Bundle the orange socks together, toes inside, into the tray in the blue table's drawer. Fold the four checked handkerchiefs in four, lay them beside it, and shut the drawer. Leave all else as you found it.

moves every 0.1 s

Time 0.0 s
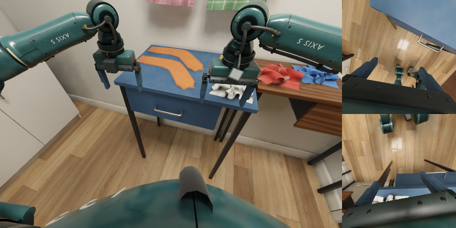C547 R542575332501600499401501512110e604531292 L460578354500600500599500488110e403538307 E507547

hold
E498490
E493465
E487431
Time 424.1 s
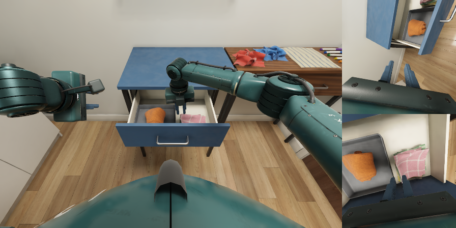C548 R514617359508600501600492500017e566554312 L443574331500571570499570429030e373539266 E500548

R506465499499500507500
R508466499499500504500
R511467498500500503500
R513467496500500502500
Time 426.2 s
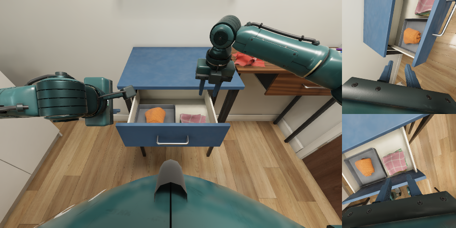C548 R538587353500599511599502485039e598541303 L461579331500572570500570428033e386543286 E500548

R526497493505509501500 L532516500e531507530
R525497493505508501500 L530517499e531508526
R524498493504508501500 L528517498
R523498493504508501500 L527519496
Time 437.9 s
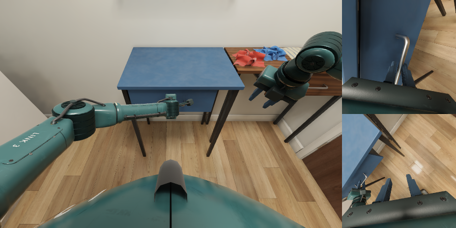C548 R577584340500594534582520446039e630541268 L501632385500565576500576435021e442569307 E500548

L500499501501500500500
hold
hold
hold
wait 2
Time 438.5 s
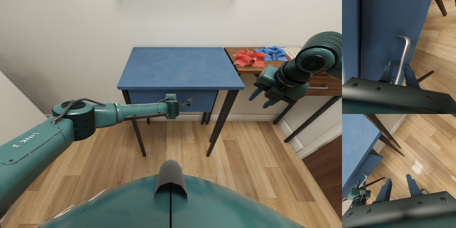C548 R577584340500594534582520446039e630541268 L501632385500564577500577436030e442569307 E500548

L500498496
L500495492
L500491488
L499489485
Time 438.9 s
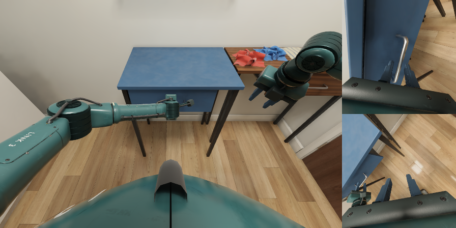C548 R577584340500594534582520446039e630541268 L501630381500564577500577436030e440568307 E500548

L499485481
L497482478500500499500
L494481478499500499500
L489481479498500500500
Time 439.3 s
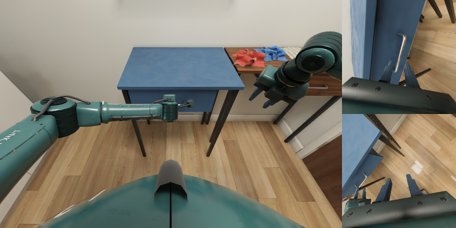C548 R577584340500594534582520446039e630541268 L500622373500565576501576435030e433566307 E500548

L486481480497500501500e477486500
L483480480497500500500e475485499
L481481482497500500500
L480482483497500500500
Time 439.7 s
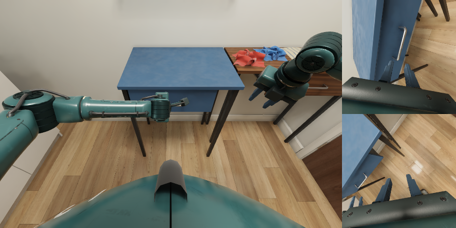C548 R577585340500594534582520446039e630541268 L492614364500568573500573432030e423561307 E500548

L480482484496500501500
L481483485496500501500
L481483486497501501500
L480484486497501501500
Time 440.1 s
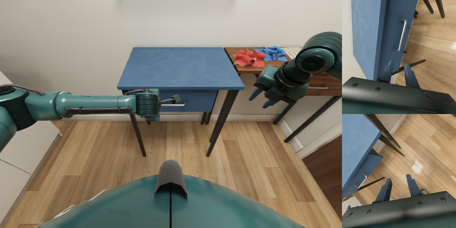C548 R577585340500594534582520446039e630541268 L484607358500572570499570428030e413556304 E500548

L479484486497501501500
L478485486496502502500
L477484487496503502500
L476484488496503503500e476483488
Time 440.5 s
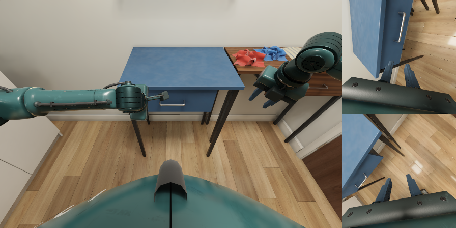C548 R577585340500594534582520446039e630541268 L475600352501575566495566425030e403551300 E500548

L475485488496503503500e478483487
L475486489496503503500
L474485490496503503500
L473486491496504503500
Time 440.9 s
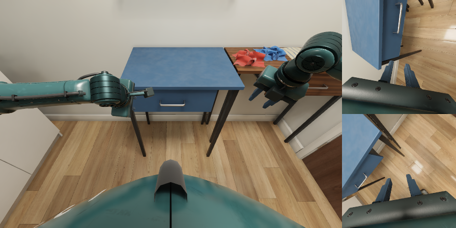C548 R577585340500594534582520446039e630541268 L464594348500579561489561422030e394544294 E500548

L475488492496504503500
L478490494497503503500
L484493496498502502500
L490495497498501501500
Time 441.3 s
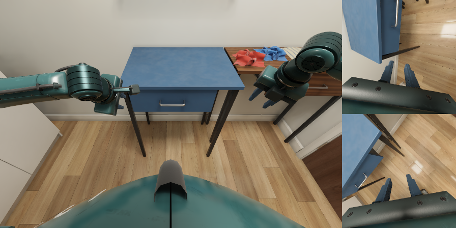C548 R577585340500594534582520446039e630541268 L456590345500581558483557420030e386541287 E500548

L494497499
hold
hold
hold
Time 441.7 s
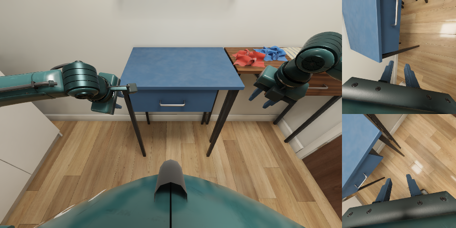C548 R577585340500594534582520446039e630541268 L455590345500582557483557419030e385540285 E500548

hold
hold
hold
hold
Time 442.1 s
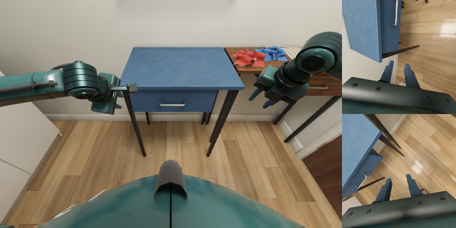C548 R577585340500594534582520446039e630541268 L455590345500582557483557419030e385540286 E500548

hold
hold
hold
hold
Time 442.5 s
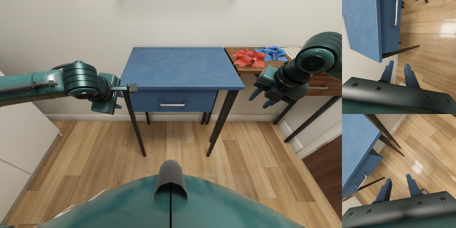C548 R577585340500594534582520446039e630541268 L455590345500582557483557419030e385540286 E500548

done
